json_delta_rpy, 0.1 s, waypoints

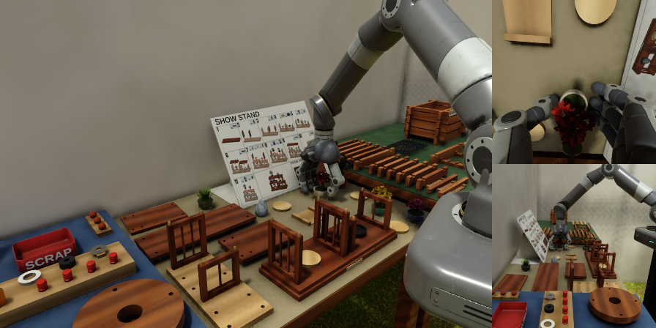R 558 -364 25, 0 0 -100, 98 -22 0, 58, tips 0 -41 175, 30 41 178, 0 41 178, -30 41 178. Base. Camera 61 625 524, 60 -72 -35, -78 -63 -3

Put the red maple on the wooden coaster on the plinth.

{"arm": {"position": {"x": -0.6, "y": 0.1, "z": 0.1}, "rotation": {"roll": -0.1, "pitch": -0.3, "yaw": 0.3}, "grip": 0.40, "thumb": {"thumb_x": 0.0, "thumb_y": 0.2, "thumb_z": 0.4}, "index": {"index_x": 0.0, "index_y": -1.8, "index_z": -0.3}, "middle": {"middle_x": 0.0, "middle_y": -1.4, "middle_z": -0.2}, "ring": {"ring_x": 0.0, "ring_y": -2.0, "ring_z": -0.6}}}
